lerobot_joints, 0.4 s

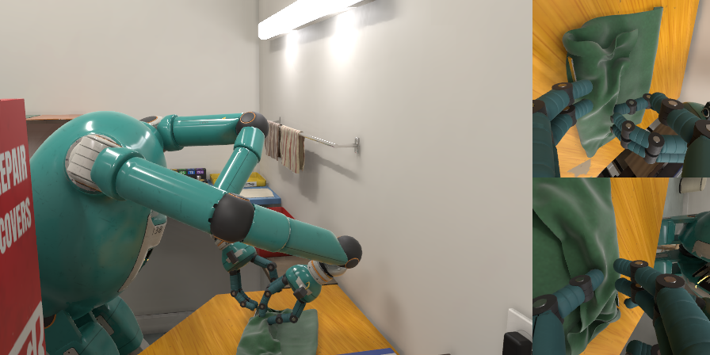R joints 89 44 -82 60 -60 106 42, 427 -190 759, -76 11 -64, -63 10 77, 10, tips 0 -27 146, 12 0 147, -12 0 147. L joints 125 13 -115 111 -142 62 138, 421 -131 770, 57 -29 -77, 78 -12 61, 59, tips 0 39 145, 12 -37 146, -12 -38 146. Torso joints 411. Base. Camera 450 -1302 1276, -2 98 -18, 100 2 0
{"right_j1.pos": 88.7, "right_j2.pos": 44.4, "right_j3.pos": -81.5, "right_j4.pos": 60.3, "right_j5.pos": -60.1, "right_j6.pos": 105.5, "right_j7.pos": 42.4, "right_grip.pos": 8, "right_thumb_x.pos": 0.0, "right_thumb_y.pos": -27.3, "right_thumb_z.pos": 145.5, "right_index_x.pos": 11.5, "right_index_y.pos": 0.3, "right_index_z.pos": 146.9, "right_middle_x.pos": -11.5, "right_middle_y.pos": 0.1, "right_middle_z.pos": 146.6, "left_j1.pos": 124.6, "left_j2.pos": 13.3, "left_j3.pos": -114.8, "left_j4.pos": 110.5, "left_j5.pos": -141.7, "left_j6.pos": 62.2, "left_j7.pos": 137.8, "left_grip.pos": 47, "left_thumb_x.pos": 0.0, "left_thumb_y.pos": 38.8, "left_thumb_z.pos": 145.5, "left_index_x.pos": 11.5, "left_index_y.pos": -37.4, "left_index_z.pos": 146.2, "left_middle_x.pos": -11.5, "left_middle_y.pos": -38.0, "left_middle_z.pos": 146.5, "t1.pos": 411.0, "forward.pos": 0.0, "left.pos": 0.0, "turn_left.pos": 0.0}

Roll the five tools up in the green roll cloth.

{"right_j1.pos": 88.7, "right_j2.pos": 44.4, "right_j3.pos": -81.5, "right_j4.pos": 60.3, "right_j5.pos": -60.1, "right_j6.pos": 105.5, "right_j7.pos": 42.4, "right_grip.pos": 2, "right_thumb_x.pos": 0.0, "right_thumb_y.pos": -19.4, "right_thumb_z.pos": 145.5, "right_index_x.pos": 11.5, "right_index_y.pos": 0.5, "right_index_z.pos": 146.9, "right_middle_x.pos": -11.5, "right_middle_y.pos": 0.3, "right_middle_z.pos": 146.9, "left_j1.pos": 123.5, "left_j2.pos": 12.4, "left_j3.pos": -115.1, "left_j4.pos": 108.4, "left_j5.pos": -142.0, "left_j6.pos": 61.5, "left_j7.pos": 137.0, "left_grip.pos": 48, "left_thumb_x.pos": 0.0, "left_thumb_y.pos": 39.1, "left_thumb_z.pos": 145.5, "left_index_x.pos": 11.5, "left_index_y.pos": -37.8, "left_index_z.pos": 146.2, "left_middle_x.pos": -11.5, "left_middle_y.pos": -38.4, "left_middle_z.pos": 146.5, "t1.pos": 411.0, "forward.pos": -0.1, "left.pos": 0.1, "turn_left.pos": 0.0}
